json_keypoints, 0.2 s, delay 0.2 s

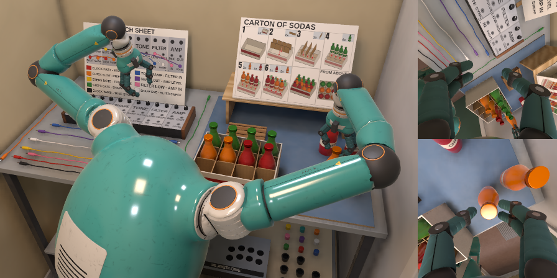R 555 -253 178, 9 0 -100, 0 -100 0, 36, tips 0 -27 145, 12 27 147, -12 26 147. L 293 353 277, 28 -2 -96, 96 -4 28, 49, tips 0 34 145, 12 -32 147, -12 -33 146. Base. Camera -357 -602 955, 55 54 -63, 69 -72 -2
{"right": {"points": [543.7, -253.3, 297.4, 554.9, -225.1, 177.9, 554.9, -281.5, 177.9], "thumb": [0.0, -27.2, 145.4], "index": [11.5, 26.5, 146.9], "middle": [-11.5, 26.2, 146.8]}, "left": {"points": [258.7, 355.0, 392.5, 325.8, 351.2, 287.2, 259.3, 354.0, 267.6], "thumb": [0.0, 33.8, 145.4], "index": [11.5, -32.4, 146.6], "middle": [-11.5, -32.9, 146.4]}, "base": [0.0, 0.0, 0.000]}

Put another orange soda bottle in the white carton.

{"right": {"points": [543.4, -253.7, 283.2, 555.1, -241.9, 163.9, 555.1, -264.0, 163.7], "thumb": [0.0, -12.2, 142.5], "index": [11.5, 12.7, 144.6], "middle": [-11.5, 12.4, 144.5]}, "left": {"points": [258.6, 354.9, 392.7, 325.8, 351.2, 287.5, 259.0, 353.9, 267.8], "thumb": [0.0, 33.9, 145.4], "index": [11.5, -32.5, 146.3], "middle": [-11.5, -33.0, 146.3]}}
